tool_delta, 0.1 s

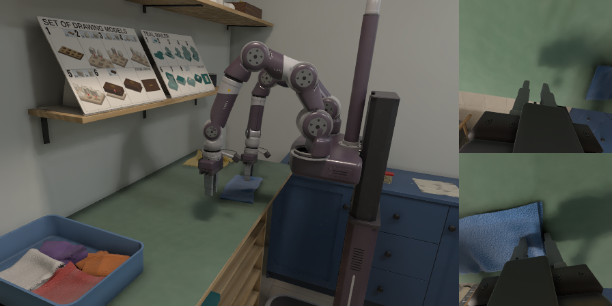R 122 587 1511, -5 99 -11, 34 12 93, 36. L -44 473 1073, 0 100 0, 38 0 92, 26. Base. Camera 1463, 1 29 96, 100 -5 0

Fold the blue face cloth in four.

R500498501500501500498 L500500500 B500500500
